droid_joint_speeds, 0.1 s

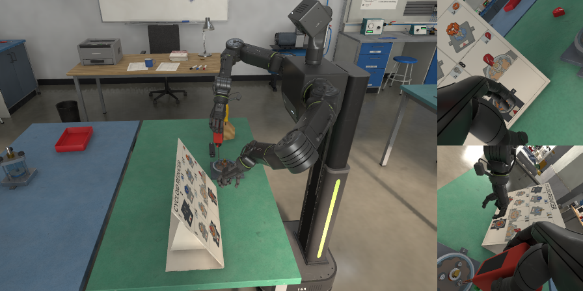R joints 102 44 -114 124 81 -35 6, 416 -42 228, 6 -1 -100, 25 97 1, 36, tips 12 9 104, 19 57 105, 4 58 105, -10 58 102, -23 54 92. L joints 83 59 -127 132 13 -58 94, 396 185 89, 0 0 -100, -98 19 0, 42, tips 12 -12 104, 20 -67 105, 5 -67 105, -8 -34 55, -18 -33 50. Torso joints 795. Base. Camera 520 1141 854, -7 -86 -51, -100 8 0

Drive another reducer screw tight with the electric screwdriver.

[0.00, -0.01, 0.00, -0.03, 0.03, 0.00, -0.04, 0.74, 0.014, -0.001, 0.002, 0.000, 0.000, 0.000, 0.000, 0.000, 0.000, 0.000, 0.000, 0.000, 0.000, 0.000, 0.000, 0.00, 0.00, 0.00, 0.00, 0.00, 0.00, 0.00, 0.48, 0.000, 0.000, 0.000, 0.000, 0.000, 0.000, 0.000, 0.000, 0.000, 0.000, 0.000, 0.000, 0.000, 0.000, 0.000, 0.000, 0.000, 0.000, 0.00]
